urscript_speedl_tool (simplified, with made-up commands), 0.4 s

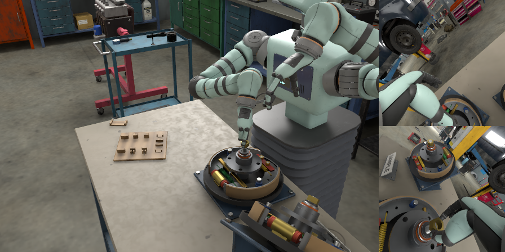R 162 632 945, 0 100 0, -34 0 -94, 11, tips 13 23 104, 13 55 105, 5 38 53. L 215 380 756, 0 100 -1, 84 0 53, 81, tips 13 10 103, 18 -89 104, 3 -90 105. Base. Camera 814, -2 51 86, 100 3 0

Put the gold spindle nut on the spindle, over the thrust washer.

right: speedl(in_tool([0.001, -0.001, 0.013, 0.00, 0.00, 0.00]), a=5)
right: rq_move(255)
right: set_thumb([0.000, 0.000, 0.000])
right: set_index([0.000, 0.000, 0.000])
right: set_middle([0.000, 0.000, 0.000])
left: speedl(in_tool([0.000, 0.000, 0.000, 0.00, 0.00, 0.00]), a=5)
left: rq_move(0)
left: set_thumb([0.000, 0.000, 0.000])
left: set_index([0.000, 0.000, 0.000])
left: set_middle([0.000, 0.000, 0.000])
set_base([0.000, 0.000, 0.000])
